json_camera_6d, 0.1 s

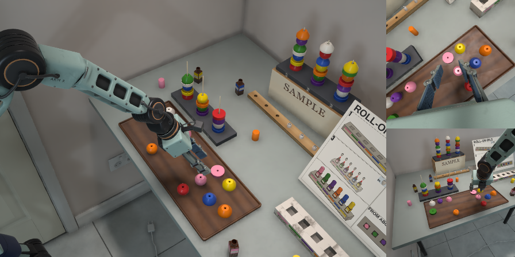R 27 98 1258, 49 51 70, 17 73 -66, 50. Camera 1091, -1 -66 -75
{"arm": {"position": [0.027, 0.098, 1.258], "rotation": [0.853, -0.443, -0.277, 0.167, 0.734, -0.658], "gripper": 0.050}}

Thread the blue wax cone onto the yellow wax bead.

{"arm": {"position": [0.036, 0.135, 1.235], "rotation": [0.857, -0.423, -0.294, 0.137, 0.737, -0.661], "gripper": 0.050}}
